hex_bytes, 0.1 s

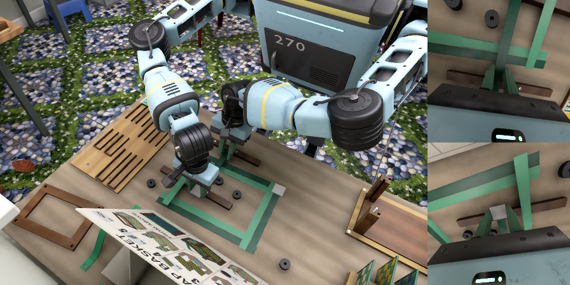R -46 734 431, 0 100 0, -84 0 54, 31. L 36 741 558, -13 97 -22, -84 0 54, 18. Base. Camera 758, 0 78 63, 100 0 0

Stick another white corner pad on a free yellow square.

8028017DF800800800BD1800800800800800800DE5800800800
